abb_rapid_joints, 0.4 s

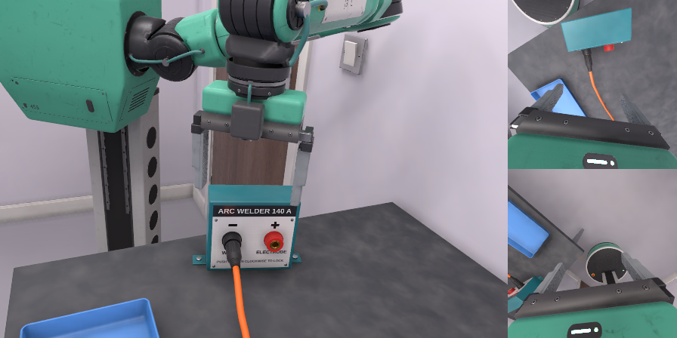R joints 107 3 -88 77 -74 96 -105, 569 104 237, 0 0 -100, 0 -100 0, 110. L joints -14 111 18 106 110 -87 22, 480 506 200, 0 0 -100, 0 100 0, 110. Torso joints 582. Base. Camera 913 589 430, -89 -16 -43, -21 97 8
T_ROB_R: MoveAbsJ [107.1,2.7,-88.0,76.7,-74.0,96.4,-104.8], vmax, fine, tool0;
T_ROB_R: g_MoveTo 110.0;
T_ROB_L: MoveAbsJ [-14.1,110.5,18.4,106.2,109.9,-87.5,21.6], vmax, fine, tool0;
T_ROB_L: g_MoveTo 110.0;
Set_torso [582.4];
Set_base [0.0,0.0,0.0];

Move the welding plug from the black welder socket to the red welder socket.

T_ROB_R: MoveAbsJ [107.0,2.7,-88.1,76.8,-74.1,96.3,-104.7], vmax, fine, tool0;
T_ROB_L: MoveAbsJ [-14.7,110.1,19.0,106.2,109.6,-87.7,15.7], vmax, fine, tool0;
Set_base [0.0,0.3,0.0];
